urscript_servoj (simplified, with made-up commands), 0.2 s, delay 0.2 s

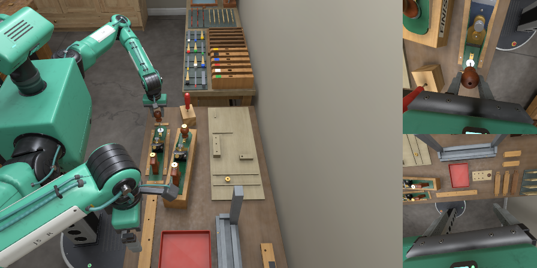R joints 13 118 9 118 126 -96 29, 376 -438 524, 0 0 -100, 0 -100 0, 110. L joints 79 68 -105 134 69 -76 -27, 380 292 143, 0 1 -100, -99 11 0, 38. Torso joints 688. Base. Camera 497 -705 1116, 7 65 -76, 99 -12 -1
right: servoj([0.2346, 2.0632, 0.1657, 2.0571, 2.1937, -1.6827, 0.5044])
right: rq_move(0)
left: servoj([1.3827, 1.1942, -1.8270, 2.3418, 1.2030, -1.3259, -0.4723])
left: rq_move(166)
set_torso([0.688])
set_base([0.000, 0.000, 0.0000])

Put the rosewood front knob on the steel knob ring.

right: servoj([0.2341, 2.0620, 0.1648, 2.0585, 2.1926, -1.6817, 0.5051])
left: servoj([1.3656, 1.1980, -1.8361, 2.3332, 1.1811, -1.3115, -0.4770])
left: rq_move(180)
set_base([0.000, 0.000, 0.0003])
